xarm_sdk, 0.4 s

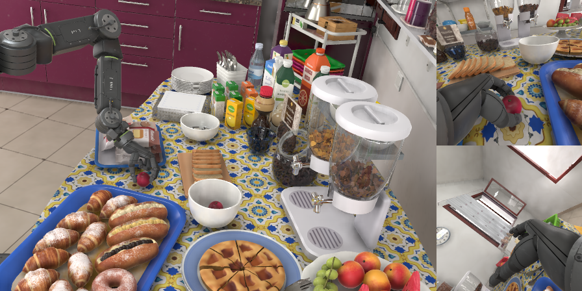R 486 -57 1085, 32 93 16, 94 -33 4, 81, tips 13 -10 103, 18 89 104, 3 90 105, -11 90 102, -24 88 86. L 288 468 759, 49 -24 -84, -44 -90 0, 34, tips 12 -14 104, 20 -59 105, 6 -61 106, -8 -34 49, -18 -34 44. Camera 1300 -162 1548, -65 58 -48, 63 77 9
right.set_servo_cartesian([486.3, -56.8, 1085.1, 15.9, -80.7, -124.9])
right.set_gripper_position(850)
right.move_thumb(12.5, -10.3, 103.3)
right.move_index(17.8, 89.0, 104.3)
right.move_middle(3.3, 89.6, 105.3)
right.move_ring(-10.6, 89.9, 102.2)
right.move_little(-23.6, 87.8, 85.8)
left.set_servo_cartesian([288.0, 468.5, 759.0, 179.9, -32.8, -25.9])
left.set_gripper_position(355)
left.move_thumb(12.5, -13.9, 104.3)
left.move_index(20.2, -59.0, 105.1)
left.move_middle(5.5, -61.5, 105.5)
left.move_ring(-7.9, -34.0, 49.1)
left.move_little(-17.7, -33.7, 44.3)

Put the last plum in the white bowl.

right.set_servo_cartesian([486.2, -57.0, 1085.2, 16.0, -80.6, -125.0])
left.set_servo_cartesian([309.9, 473.6, 837.1, 181.8, -30.0, -27.4])
left.set_gripper_position(192)
left.move_thumb(13.1, -24.8, 102.4)
left.move_index(19.7, -54.3, 104.1)
left.move_middle(5.3, -55.4, 104.0)
left.move_ring(-8.9, -35.0, 47.2)
left.move_little(-17.7, -34.7, 43.3)
